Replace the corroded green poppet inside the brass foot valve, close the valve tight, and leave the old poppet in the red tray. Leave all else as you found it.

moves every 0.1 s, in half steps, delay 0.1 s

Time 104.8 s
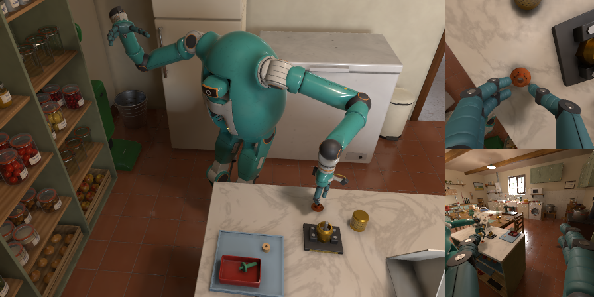C539 R404631591539507408408499461126t500425646i512574647m488574647e395695672 L588744480500600500448500415027t500523645i512478647m488479646e628681543

hold
L500510497
L498520496
L500528497
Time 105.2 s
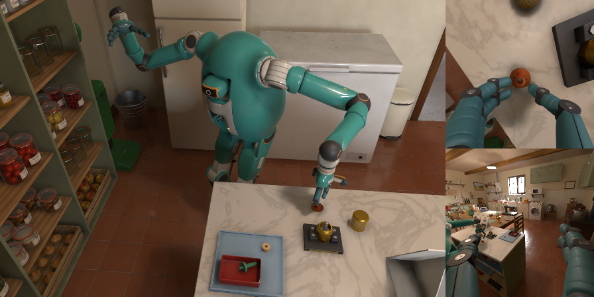C539 R404631591539507408408499461126t500425646i512574647m488574647e395695672 L587746480500600500448500415027t500523645i512478647m488479646e628682543

L500532497
L500528500
L500520500
L500510500
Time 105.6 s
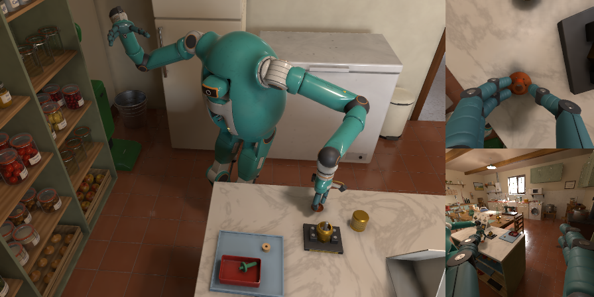C539 R404631591539507408408499461126t500425646i512574647m488574647e395695672 L587752479500600500448500415027t500523645i512478647m488479646e627684542

hold
hold
Lt500496500i500504500m500504500
Lt500495500i500505500m500505500
Li500505500
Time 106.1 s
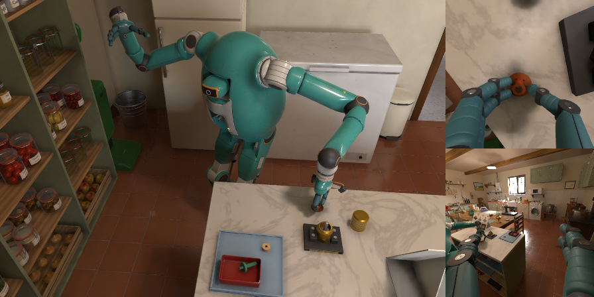C539 R404631591539507408408499461126t500425646i512574647m488574647e395695672 L587752479500600500448500415022t500520645i512481647m488481647e627684542

Lt500495500i500505500m500505500
Lt500495500i500505500m500505500
Li500505500m500505500
Lt500501500i500505500m500500499
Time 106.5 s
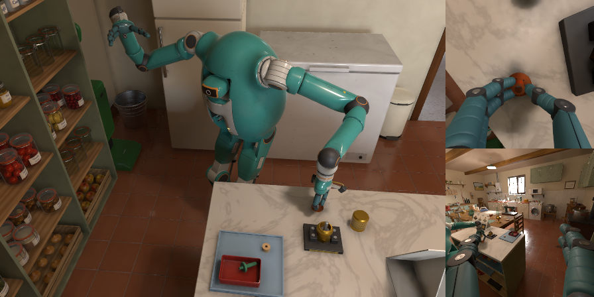C539 R404631591539507408408499461126t500425646i512574647m488574647e395695672 L587752479500600500448500415013t500516646i512486647m488485647e627684542

Lt500496499i500502499m500503499
Lt500491496i500505497m500506497
Lt500487495i500507497m500508497
Lt500491496i500506497m500507498
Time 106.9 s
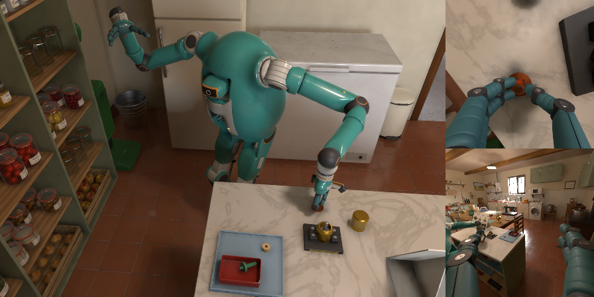C539 R404631591539507408408499461126t500425646i512574647m488574647e395695672 L587752480500600500448500415011t500515645i512487646m488486646e627684542

Lt500491497i500507498
Lm500507498
hold
Lt500490496i500507497
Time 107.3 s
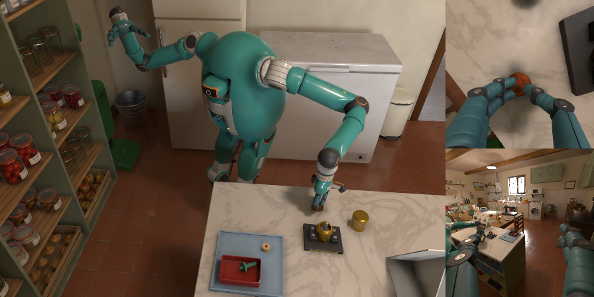C539 R404631591539507408408499461126t500425646i512574647m488574647e395695672 L587752480500600500448500415011t500515645i512487647m488486646e627684542

L500498500m500508497
L500488500i500508497
L500472500
L498450499t500489496
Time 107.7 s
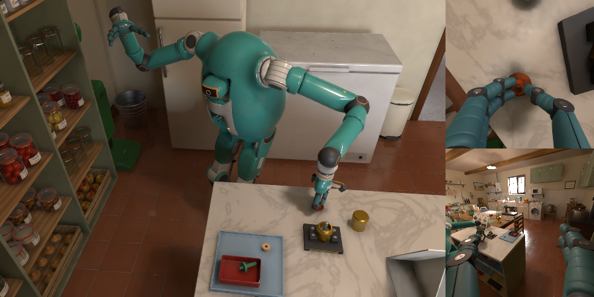C539 R404631591539507408408499461126t500425646i512574647m488574647e395695672 L587749480500600500448500415011t500515645i512487646m488486646e628683542

L500432497t500489495m500509497
L499412492t500488495i500509497
L496402476
L496422439i500510496m500510496
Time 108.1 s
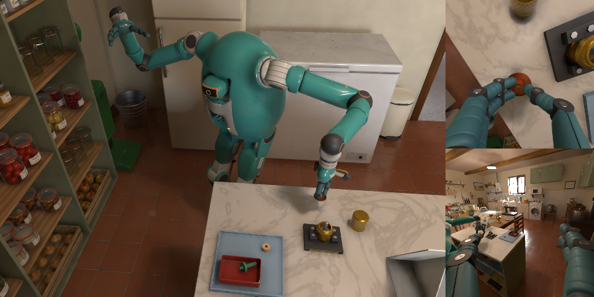C539 R404631591539507408408499461126t500425646i512574647m488574647e395695672 L587731477500600500448500415011t500514645i512487647m488486646e628676540

L494452404
L491478389
L491490391
L494498407
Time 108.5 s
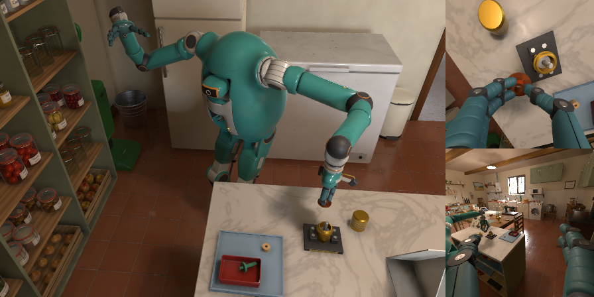C539 R404631591539507408408499461126t500425646i512574647m488574647e395695672 L585724455500600501448501415010t500514645i512487646m488486646e619669521

L496504427
L497514456
L498520480
L499514494
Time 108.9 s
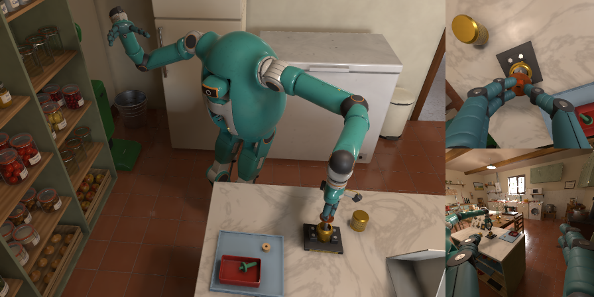C539 R404631591539507408408499461126t500425646i512574647m488574647e395695672 L584727444500600501448501415010t500514645i512487646m488486646e612667513

L500504500
L500500500498500499500
L500500500
hold
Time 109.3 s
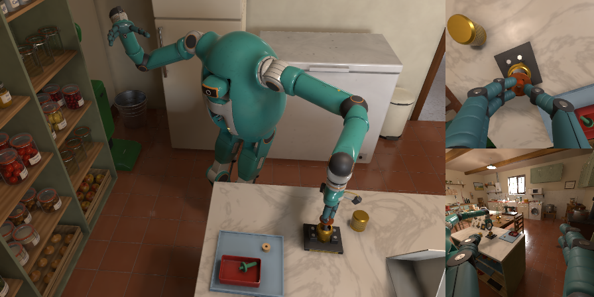C539 R404631591539507408408499461126t500425646i512574647m488574647e395695672 L584727444500600500448500415010t500514645i512487646m488486646e613667513

hold
L501502498
L503506497
L503508497
L501510498
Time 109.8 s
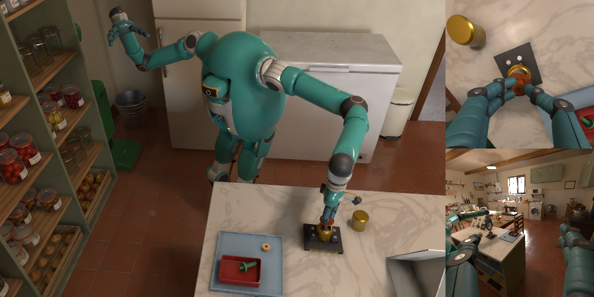C539 R404631591539507408408499461126t500425646i512574647m488574647e395695672 L584728443500600500448500415010t500514645i512487646m488486646e612667513

L500510500
L500510500
L500510500
L500510500
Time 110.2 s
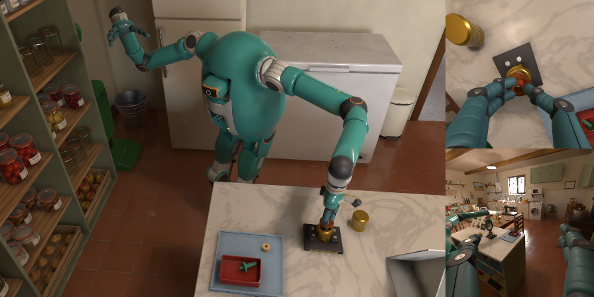C539 R404631591539507408408499461126t500425646i512574647m488574647e395695672 L585730443500600500448500415010t500514645i512487646m488486646e612668512

L500510500
L500510500
L500510500
L500512500
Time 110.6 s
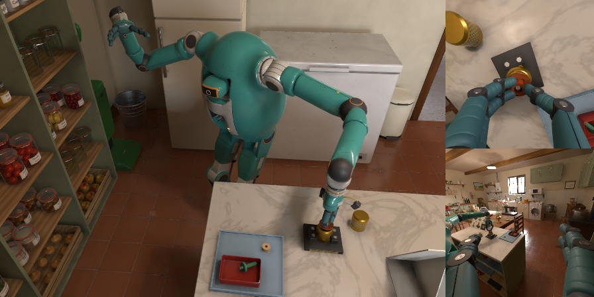C539 R404631591539507408408499461126t500425646i512574647m488574647e395695672 L585733443500600500448500415010t500514645i512487646m488486646e612669512

L500512500
L500510500
L500510500
L500510500
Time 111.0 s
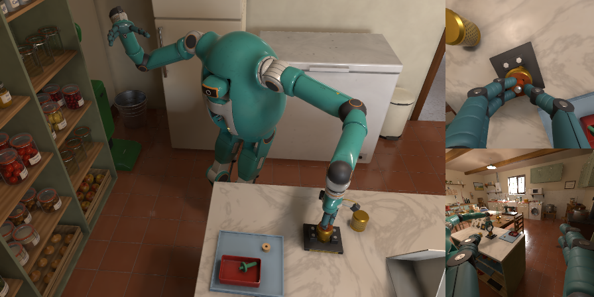C539 R404631591539507408408499461126t500425646i512574647m488574647e395695672 L585735443500600500448500415010t500514645i512487646m488486646e612670512

L500508500
hold
hold
L501500498
hold
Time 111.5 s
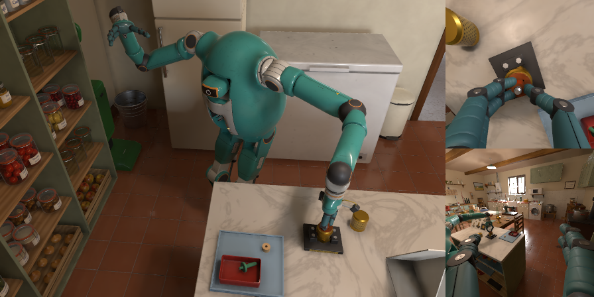C539 R404631591539507408408499461126t500425646i512574647m488574647e395696672 L585736443500600500448500415010t500514645i512487646m488487646e612670512

hold
hold
L500500500
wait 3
Lm500508497
L500504500t500495498i500504499m500504499
L499508502500498500500t500501500i500499500m500499500
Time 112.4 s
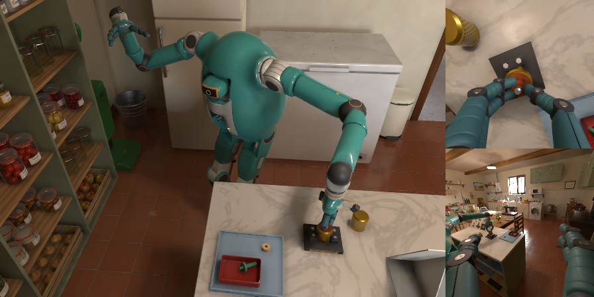C539 R404631591539507408408499461126t500425646i512574647m488574647e395695672 L585736443500600500448500415011t500514645i512487646m488486646e612670512

Lt500502500i500498500m500499500
L502504501500498500500t500503500i500497500m500497500
L502492501t500504500i500496500m500496500
L502478501t500510500i500491500m500490500
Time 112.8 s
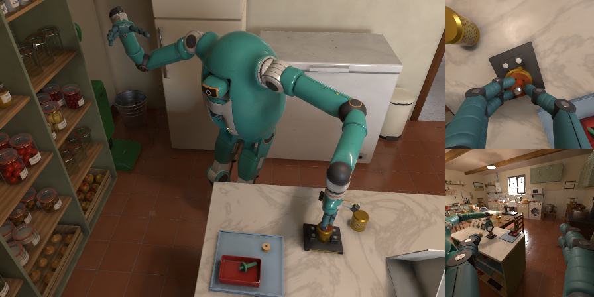C539 R404631591539507408408499461126t500425646i512574647m488574647e395696672 L585735443500600500449500414017t500517645i512484646m488483646e612670513

L509460505500494500500t500517500i500483500m500483500
L522452511500480500500t500523500i500477500m500477500
L546470523500456500500i500481500
L570494532500436500500t500511500m500489500
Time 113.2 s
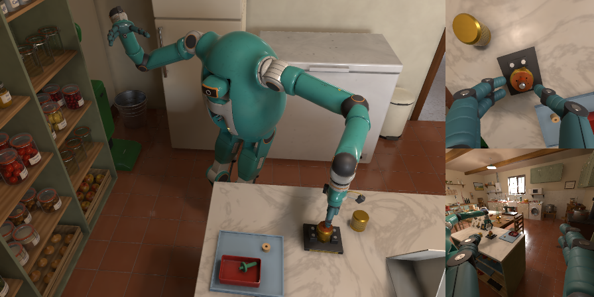C539 R404631591539507408408499461126t500425646i512574647m488574647e395695672 L590727446500600499465500406059t500539645i512463647m488463646e616667516

L582506536500424500500
L586506537500420500500
L583504538501420498500
L579506537501424498500
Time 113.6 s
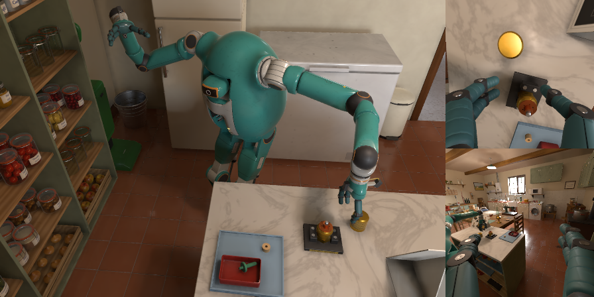C539 R404631591539507408408499461126t500425646i512574647m488574647e395695672 L609728453500600500524500403067t500543645i512458646m488458646e623670527

L567514529500436500500e516522534
L552524522500452500500e510524526
L528528513500472500500e506512515
L512526505e501512506
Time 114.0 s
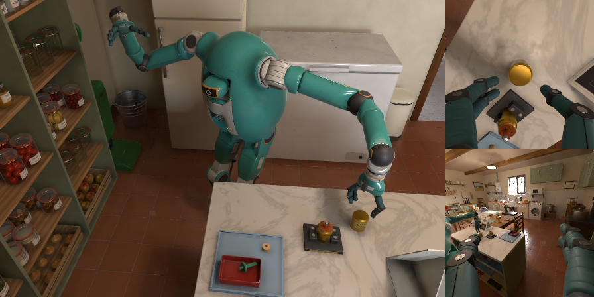C539 R404631591539507408408499461126t500425646i512574647m488574647e395696672 L620733458499600500558500418068t500543645i512458646m488458646e626674533

L502518501501498498500e498508499
hold
hold
hold
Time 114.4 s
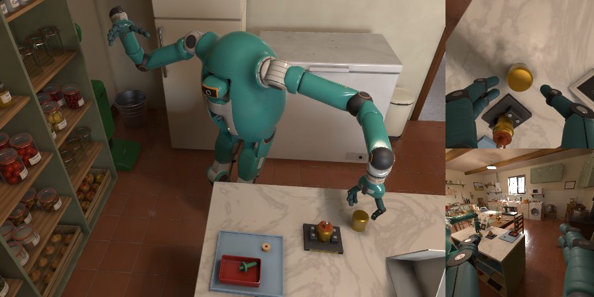C539 R404631591539507408408499461126t500425646i512574647m488574647e395695672 L621735458500600500559500419068t500543645i512458646m488458646e626675533

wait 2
L503510500
L503522500
L502536501
L500546500
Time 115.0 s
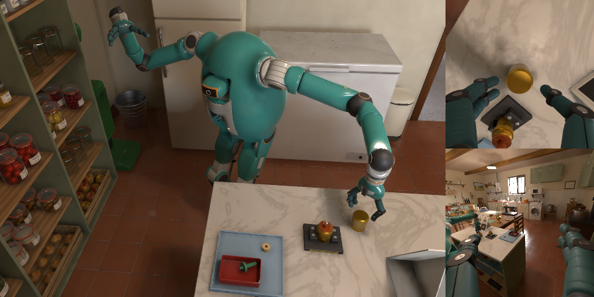C539 R404631591539507408408499461126t500425646i512574647m488574647e395695672 L621738458500600500558500419068t500543645i512458646m488458646e625677533

L500546500
L500540500
L500530500
L500520500
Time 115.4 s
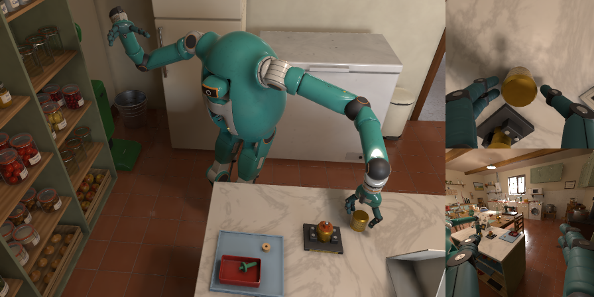C539 R404631591539507408408499461126t500425646i512574647m488574647e395695672 L621748458500600500558500419068t500543645i512458646m488458646e624680532

hold
L500502500
hold
hold
Lt500491500i500508500m500508500
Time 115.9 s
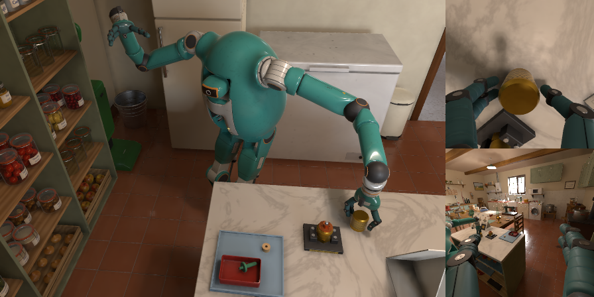C539 R404631591539507408408499461126t500425646i512574647m488574647e395695672 L621750458500600500558500419068t500543645i512458646m488458646e624681532

Lt500488500i500512500m500512500
Lt500488500i500512500m500512500
Lt500497500i500503500m500503500
Lt500487497i500508498m500509498
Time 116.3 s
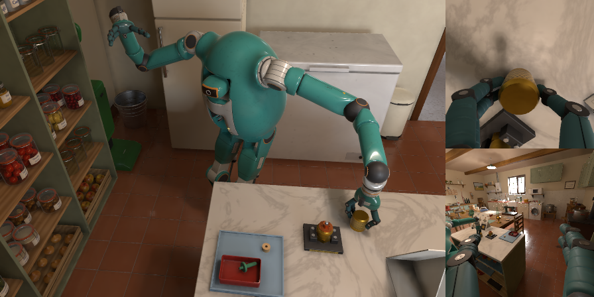C539 R404631591539507408408499461126t500425646i512574647m488574647e395695672 L621750458500600500558500419048t500533645i512468646m488467646e624681532

Lt500474491i500518495m500519495
Lt500466487i500525493m500526492
hold
Lt500467487i500527492m500529491
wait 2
L500484500500496500500
L500468500500490500500
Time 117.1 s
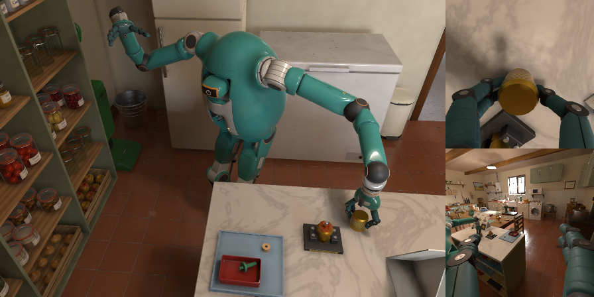C539 R404631591539507408408499461126t500425646i512574647m488574647e395695672 L621749458500600500559500420046t500531645i512469646m488468646e624680533

L500448500498476499500
L500428500500460500500
L494410498500444500500
L485406493500432500500e501474493
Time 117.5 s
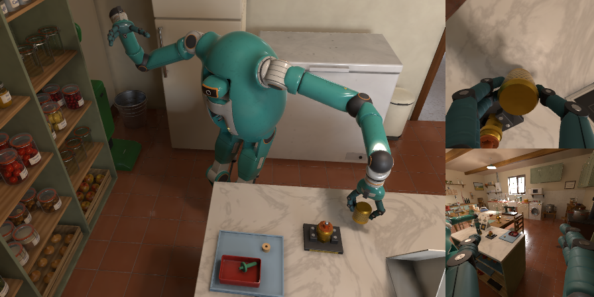C539 R404631591539507408408499461126t500425646i512574647m488574647e395695672 L620733458500600500580500440046t500531645i512469646m488468646e626674533

L467424486500424500500e494482482
L448448478500420500500
L432470472500420500500
L423488467500420500500
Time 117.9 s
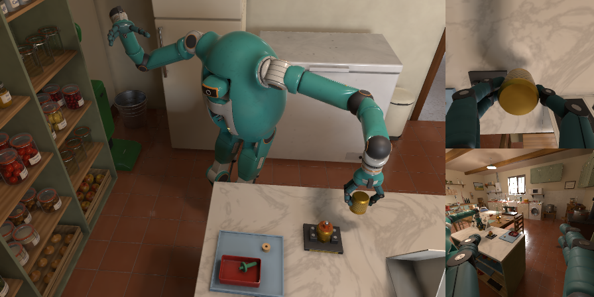C539 R404631591539507408408499461126t500425646i512574647m488574647e395695672 L610721454500600499600500495046t500531645i512469646m488468646e623671528

L419494466500418500500
L420492468500420500500
L428492471500426500500
L438498475500436500500
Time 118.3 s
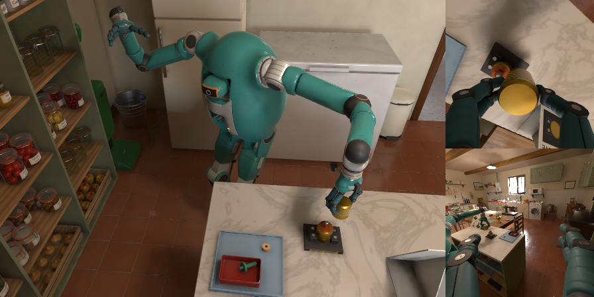C539 R404631591539507408408499461126t500425646i512574647m488574647e395695672 L592720447500600500585500552046t500531645i512469646m488468646e617669518

L454514480499454502500
L471530489499470502500
L485532496500484500500
L496526499
